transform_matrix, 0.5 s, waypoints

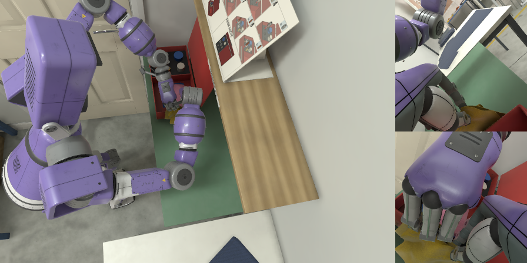R 520 41 132, 2 -18 -98, 26 95 -17, 0, tips 15 33 125, 20 49 125, 6 48 126, -12 47 121. L 458 57 133, 19 -26 -95, 26 94 -21, 0, tips 16 -39 124, 20 -54 124, 1 -50 127, -13 -47 121. Base. Camera 259 -389 1113, 24 28 -93, 89 -43 11
right matrix: -0.965 0.262 0.019 0.520 0.254 0.950 -0.183 0.041 -0.066 -0.172 -0.983 0.132; gripper: 0.000; thumb: 0.015 0.033 0.125; index: 0.020 0.049 0.125; middle: 0.006 0.048 0.126; ring: -0.012 0.047 0.121
left matrix: -0.947 0.260 0.190 0.458 0.207 0.943 -0.260 0.057 -0.247 -0.207 -0.947 0.133; gripper: 0.000; thumb: 0.016 -0.039 0.124; index: 0.020 -0.054 0.124; middle: 0.001 -0.050 0.127; ring: -0.013 -0.047 0.121
base: 0.000 0.000 0.000

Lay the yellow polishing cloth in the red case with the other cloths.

right matrix: -0.965 0.262 0.021 0.543 0.254 0.950 -0.182 0.122 -0.068 -0.170 -0.983 0.102; thumb: 0.018 0.066 0.111; index: 0.019 0.030 0.117; middle: 0.005 0.039 0.120
left matrix: -0.946 0.260 0.192 0.481 0.206 0.943 -0.262 0.139 -0.249 -0.208 -0.946 0.102; thumb: 0.019 -0.067 0.111; index: 0.020 -0.042 0.119; middle: 0.005 -0.039 0.121
